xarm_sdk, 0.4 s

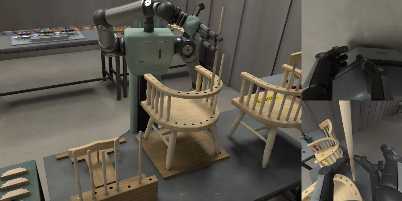R 644 209 1280, 35 86 -38, 93 -38 -1, 7, tips 0 -14 145, 23 78 145, 0 11 146, -23 78 145. L -140 295 212, 0 -2 -100, 100 1 0, 20, tips 0 20 145, 23 -18 146, 0 -18 146, -23 -18 146. Base. Camera 1656 -192 1566, -87 12 -48, 12 99 3
right.set_servo_cartesian([644.4, 209.4, 1279.9, -179.2, -67.6, 67.2])
right.set_gripper_position(46)
right.move_thumb(0.0, -13.8, 144.5)
right.move_index(23.0, 77.7, 144.7)
right.move_middle(0.0, 10.7, 146.0)
right.move_ring(-23.0, 78.1, 145.2)
left.set_servo_cartesian([-140.3, 295.4, 212.0, 179.9, 1.3, 90.8])
left.set_gripper_position(134)
left.move_thumb(0.0, 19.9, 144.8)
left.move_index(23.0, -17.7, 146.3)
left.move_middle(0.0, -17.7, 146.3)
left.move_ring(-23.0, -17.7, 146.3)
base.move(0.0, 0.0, 0.0)

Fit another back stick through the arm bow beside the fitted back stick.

right.set_servo_cartesian([605.8, 295.1, 1276.7, -180.0, -67.9, 72.5])
right.set_gripper_position(0)
right.move_thumb(0.0, -6.2, 141.7)
right.move_index(23.0, 77.8, 144.7)
right.move_middle(0.0, -0.2, 141.4)
right.move_ring(-23.0, 77.7, 145.4)
left.set_servo_cartesian([-140.2, 295.4, 212.0, 179.9, 1.3, 90.8])
left.set_gripper_position(137)
left.move_thumb(0.0, 19.8, 144.8)
left.move_index(23.0, -18.6, 146.7)
left.move_middle(0.0, -18.6, 146.7)
left.move_ring(-23.0, -18.6, 146.7)
